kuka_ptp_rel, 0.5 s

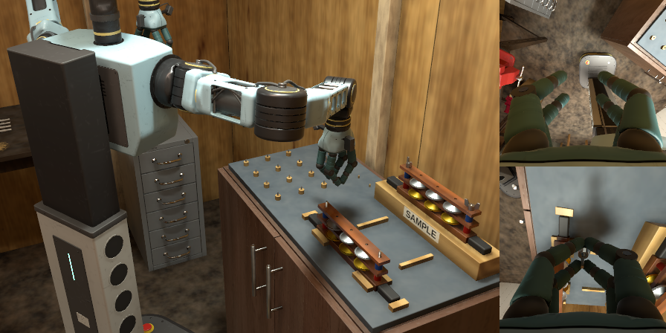R joints 71 112 -82 124 -90 78 -146, 297 -470 146, 1 -1 -100, 93 -37 1, 0, tips 19 -4 130, 19 9 131, -19 6 130, -19 -8 131. L joints 147 49 -122 121 -53 86 -30, 362 174 333, 0 0 -100, 0 -100 0, 40, tips 18 28 131, 19 -28 131, -19 -28 131, -19 28 131. Torso joints 713. Base. Camera -786 -1003 831, 71 52 -48, 58 -81 -2

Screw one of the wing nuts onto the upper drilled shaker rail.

R: PTP_REL {A1 -0.54, A2 10.19, A3 -3.61, A4 2.29, A5 0.59, A6 -3.77, A7 -8.18}
L: PTP_REL {A1 -0.01, A2 -0.15, A3 0.07, A4 -0.34, A5 0.14, A6 0.16, A7 -0.16}
SET_torso({t1 -1.4})
